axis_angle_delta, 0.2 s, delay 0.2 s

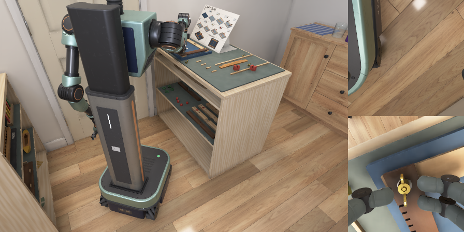R 661 -161 854, -1 0 -100, 89 45 -1, 23, tips 0 -21 129, 12 19 131, -12 19 131. L 80 286 368, 0 6 -100, 3 100 6, 126, tips 0 75 145, 12 -74 147, -12 -74 147. Base. Camera -848 -499 1480, 75 20 -62, 26 -97 0

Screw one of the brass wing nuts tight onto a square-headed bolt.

right position: 0.0 0.0 -1.1; rotation: -0.01 -0.09 1.00 2.6; gripper: 2.3; thumb: 0.0 0.0 0.0; index: 0.0 0.0 0.0; middle: 0.0 0.0 0.0
left position: 0.0 0.0 0.0; rotation: 0.97 -0.25 -0.02 0.1
base: 0.0 0.0 0.0
